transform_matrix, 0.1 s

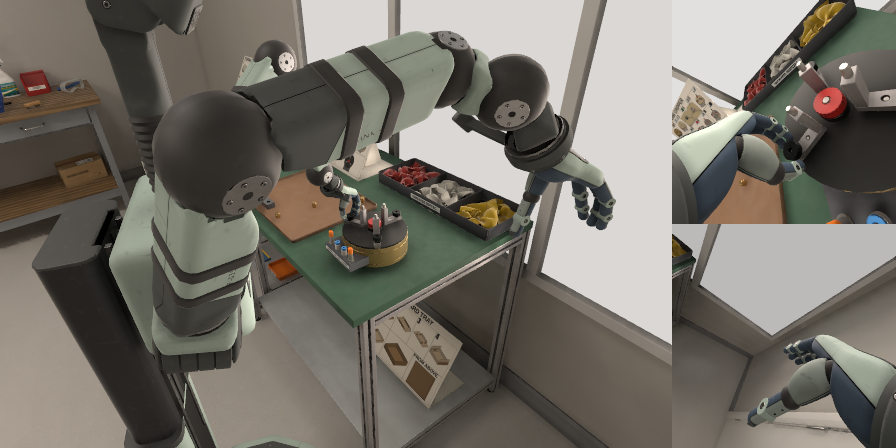R 525 -249 458, 0 0 -100, 100 0 0, 81, tips 13 -10 103, 18 89 104, 3 89 105, -11 90 102. L 418 407 106, 0 -1 -100, -78 -63 1, 28, tips 12 -19 104, 20 -60 105, 5 -59 105, -8 -34 55. Base. Camera 180 -625 762, 16 83 -54, 97 -23 -7
right matrix: 0.000 1.000 -0.002 0.525 1.000 0.000 -0.001 -0.249 -0.001 -0.002 -1.000 0.458; gripper: 0.081; thumb: 0.013 -0.010 0.103; index: 0.018 0.089 0.104; middle: 0.003 0.089 0.105; ring: -0.011 0.090 0.102
left matrix: 0.627 -0.779 -0.002 0.418 -0.779 -0.627 -0.012 0.407 0.008 0.009 -1.000 0.106; gripper: 0.028; thumb: 0.012 -0.019 0.104; index: 0.020 -0.060 0.105; middle: 0.005 -0.059 0.105; ring: -0.008 -0.034 0.055
base: 0.000 0.000 0.000

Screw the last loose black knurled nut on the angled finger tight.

right matrix: 0.000 1.000 -0.001 0.525 1.000 0.000 -0.001 -0.250 -0.001 -0.001 -1.000 0.458
left matrix: 0.810 -0.587 -0.001 0.419 -0.587 -0.810 -0.008 0.407 0.003 0.007 -1.000 0.107; ring: -0.008 -0.033 0.055
